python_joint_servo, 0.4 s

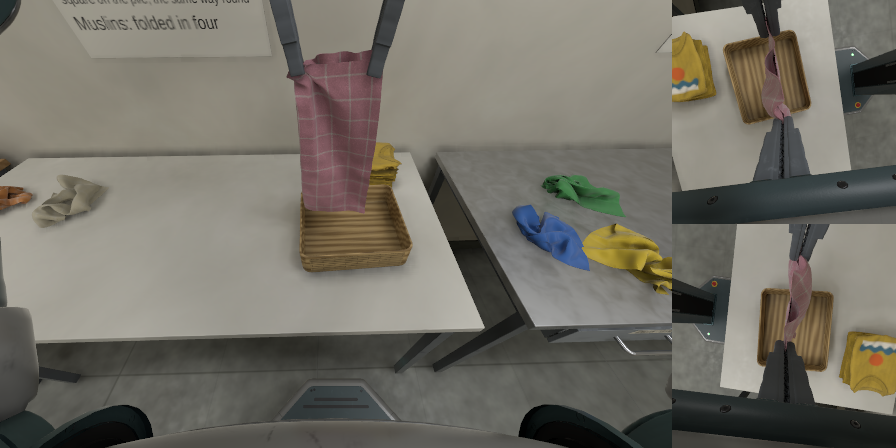R joints 141 17 -124 76 -28 86 -46, 587 -69 454, -10 21 -97, 99 1 -10, 2. L joints 121 21 -87 74 126 -105 -28, 588 63 457, -11 -17 -98, -99 1 10, 2. Torso joints 652. Base. Head 0 49. Camera 135 -3 574, 66 0 -75, 0 -100 0
right.servo_j([2.456, 0.296, -2.170, 1.324, -0.488, 1.508, -0.810])
right.gripper.move(0.002)
left.servo_j([2.115, 0.362, -1.522, 1.295, 2.199, -1.825, -0.494])
left.gripper.move(0.002)
torso.move(0.652)
base.move(0.000, 0.000, 0.000)
head.move(-0.001, 0.850)

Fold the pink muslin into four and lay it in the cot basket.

right.servo_j([2.456, 0.299, -2.171, 1.325, -0.490, 1.509, -0.812])
right.gripper.move(0.006)
left.servo_j([2.115, 0.359, -1.522, 1.292, 2.200, -1.825, -0.494])
left.gripper.move(0.000)
base.move(0.000, -0.002, 0.000)
head.move(-0.001, 0.848)
